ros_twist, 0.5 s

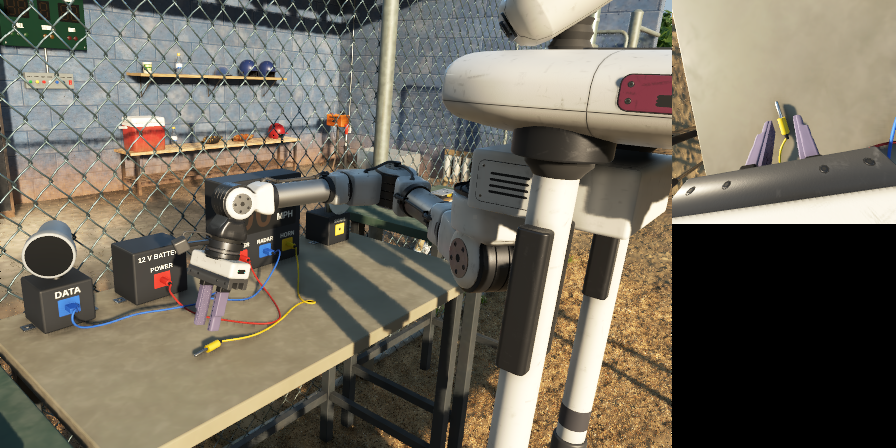R 655 237 58, -3 30 -95, 100 9 0, 27. Base. Camera -85 730 500, 64 -72 -28, -74 -67 4

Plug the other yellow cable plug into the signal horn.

twist: {linear: {x: -0.005, y: -0.012, z: -0.025}, angular: {x: 0.23, y: 0.02, z: 0.07}}
gripper: {position: 0.027}
cmd_vel: {linear: {x: 0.000, y: 0.000}, angular: {z: 0.000}}
